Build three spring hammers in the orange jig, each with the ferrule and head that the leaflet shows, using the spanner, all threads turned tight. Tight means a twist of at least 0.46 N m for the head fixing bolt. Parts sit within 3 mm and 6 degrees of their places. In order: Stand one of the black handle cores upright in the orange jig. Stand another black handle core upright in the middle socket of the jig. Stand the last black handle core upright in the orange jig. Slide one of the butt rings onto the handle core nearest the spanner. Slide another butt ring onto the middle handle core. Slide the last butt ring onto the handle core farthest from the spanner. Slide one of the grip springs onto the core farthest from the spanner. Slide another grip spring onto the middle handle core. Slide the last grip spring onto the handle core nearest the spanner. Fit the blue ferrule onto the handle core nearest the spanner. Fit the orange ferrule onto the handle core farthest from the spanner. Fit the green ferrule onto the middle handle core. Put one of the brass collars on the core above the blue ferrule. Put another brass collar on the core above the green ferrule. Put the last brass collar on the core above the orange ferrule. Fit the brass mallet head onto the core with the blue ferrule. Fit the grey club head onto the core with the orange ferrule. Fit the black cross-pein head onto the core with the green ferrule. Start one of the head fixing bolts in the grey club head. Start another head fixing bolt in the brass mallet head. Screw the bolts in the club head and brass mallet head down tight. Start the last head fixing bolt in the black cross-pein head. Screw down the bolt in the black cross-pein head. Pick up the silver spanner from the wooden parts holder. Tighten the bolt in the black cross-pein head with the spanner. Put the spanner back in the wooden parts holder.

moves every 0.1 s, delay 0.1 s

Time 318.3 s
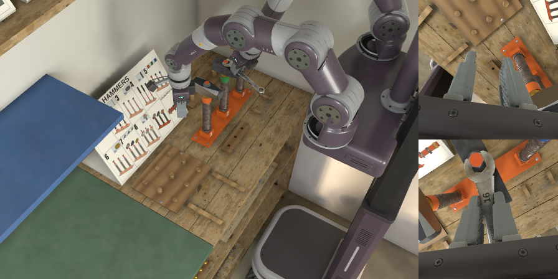C552 R527790559477592533581500558017e574676537 L483790508500600500487500599032e526684482

R496499496500512500500
R496499497500512501500
R496499497500513501500
R495499497500514501500
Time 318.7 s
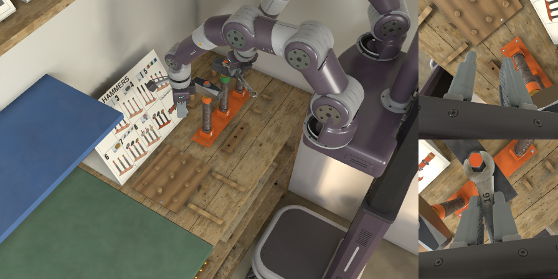C552 R525790558483592537590499543017e570677534 L483790508500600500487500599032e526684482

R495499497500514501500
R495499498500512501500
R497499498500508501500
hold
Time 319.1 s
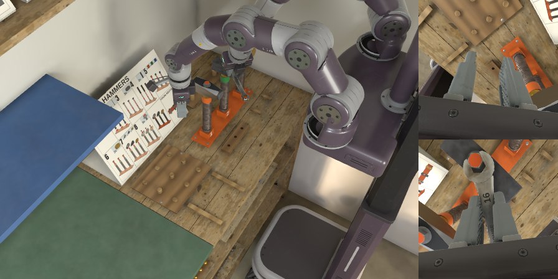C552 R524790557490591539596499527018e567679532 L483790508500600500487500599032e526684482

hold
R500498500
hold
R502498498500500500500
R504499497500497500500
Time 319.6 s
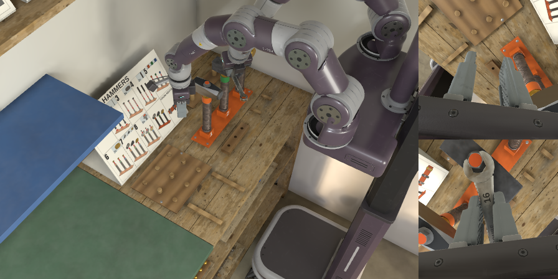C552 R523790557490591539597500526018e566679532 L483790508500600500487500599032e526684482

R506499497500496501500
R507498497499495500500
R507498498499494500500
R506499499500494500500
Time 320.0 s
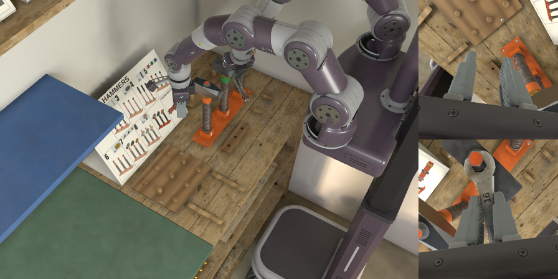C552 R525790556487591538595500531017e568678532 L482790508500600500487500599032e526684482

R504499499500497500500
R502499498500501500500
R501499497500504500500
R501499496500505500500
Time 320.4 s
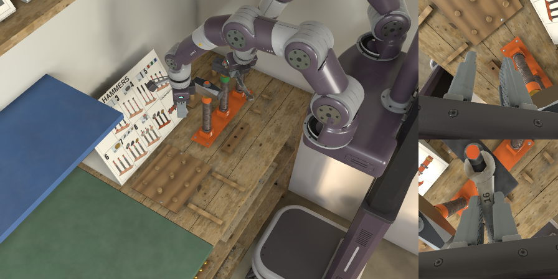C552 R526790555486592538594500535017e569678532 L483790508500600500487500599032e526684482

R501499497
hold
hold
hold
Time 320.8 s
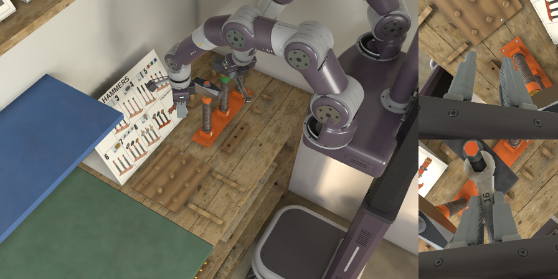C552 R526790554488592538595500531017e568678531 L483790508500600500487500599032e526684482

hold
hold
R501499500
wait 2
R502490508500499500500
R504482518500498500500
R507483533500496500500
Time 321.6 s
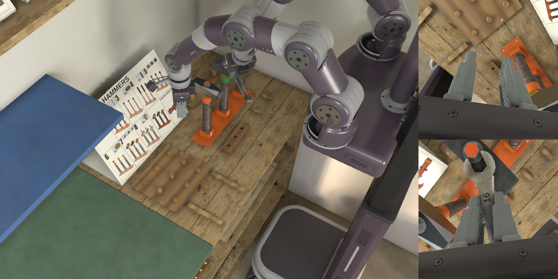C552 R526789555487592538595500532017e569677532 L482790508500600500487500599032e526684482

R509490546500494500500
R511495553500493500500
R511497552500493501500
R510499542500494501500
